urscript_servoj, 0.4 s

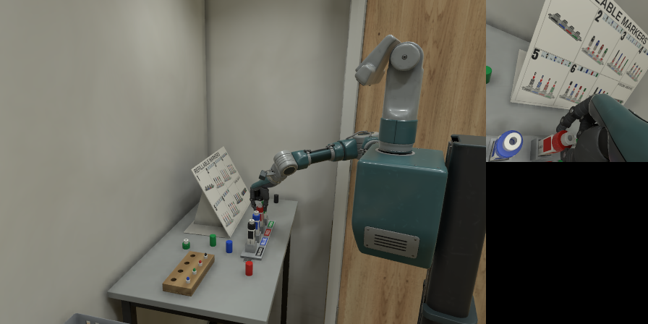R joints 81 73 -92 117 48 -66 70, 521 -293 110, -1 0 -100, 97 -26 -1, 6, tips 4 31 125, 25 59 126, 6 45 70, -10 41 61, -22 41 55. Torso joints 677. Base. Camera 1 799 617, 46 -85 -26, -88 -48 1
servoj([1.4136, 1.2751, -1.6138, 2.0455, 0.8315, -1.1437, 1.2202])
rq_move(239)
set_thumb([0.004, 0.031, 0.125])
set_index([0.025, 0.059, 0.126])
set_middle([0.006, 0.045, 0.070])
set_ring([-0.010, 0.041, 0.061])
set_little([-0.022, 0.041, 0.055])
set_torso([0.677])
set_base([0.000, 0.000, 0.0000])

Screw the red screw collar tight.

servoj([1.4145, 1.2739, -1.6137, 2.0477, 0.8311, -1.1502, 1.2231])
rq_move(255)
set_thumb([0.020, 0.046, 0.119])
set_index([0.018, 0.045, 0.120])
set_middle([0.006, 0.045, 0.069])
set_base([0.000, 0.000, -0.0002])
